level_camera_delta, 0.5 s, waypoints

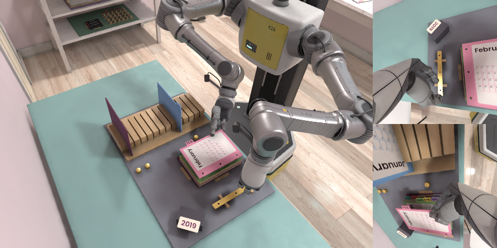R 100 778 647, -25 16 -95, -3 98 18, 0, tips 18 46 133, 18 58 135, 7 48 67, -11 47 60. L 203 759 471, 24 83 50, 34 -56 76, 32, tips 15 -27 134, 25 -75 135, 7 -75 135, -11 -44 71. Base. Camera 853, 0 75 67, 100 -1 0

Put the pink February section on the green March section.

R500506500t503538478i510457469m500500500r500499500 L500500500500500500501t500500500i500500500m500499500r500500500 B500500500
